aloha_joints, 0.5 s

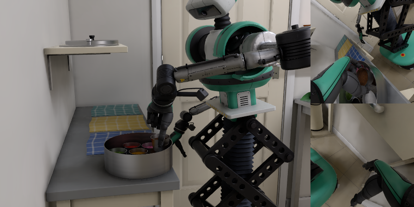R joints -47 12 5 122 17 -41 -11, 193 -256 604, -16 -4 -99, 97 17 -17, 96, tips 15 -12 123, 21 106 124, 4 106 125, -13 107 122, -28 104 102. L joints 55 98 -60 118 128 -66 -97, 353 319 904, 17 -4 -98, 21 98 0, 33, tips 15 -13 124, 15 -78 125, 6 -45 63, -10 -43 56, -22 -41 51. Torso joints 237. Base. Camera 506 1237 1211, -14 -97 -21, -99 15 -2
[0.954, 1.707, -1.039, 2.051, 2.230, -1.149, -1.693, 0.35, 0.015, -0.013, 0.124, 0.015, -0.078, 0.125, 0.006, -0.045, 0.063, -0.010, -0.043, 0.056, -0.022, -0.041, 0.051, -0.818, 0.210, 0.095, 2.125, 0.305, -0.709, -0.197, 1.00, 0.015, -0.012, 0.123, 0.021, 0.106, 0.124, 0.004, 0.106, 0.125, -0.013, 0.107, 0.122, -0.028, 0.104, 0.102, 0.237, 0.000, 0.000, 0.000]

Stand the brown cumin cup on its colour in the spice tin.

[0.936, 1.695, -1.058, 2.042, 2.217, -1.123, -1.712, 0.19, 0.016, -0.024, 0.123, 0.016, -0.068, 0.124, 0.006, -0.045, 0.063, -0.010, -0.042, 0.056, -0.022, -0.041, 0.051, -0.818, 0.210, 0.095, 2.125, 0.305, -0.709, -0.197, 1.00, 0.015, -0.012, 0.123, 0.021, 0.106, 0.124, 0.004, 0.106, 0.125, -0.013, 0.107, 0.122, -0.028, 0.104, 0.102, 0.237, 0.000, 0.000, 0.000]
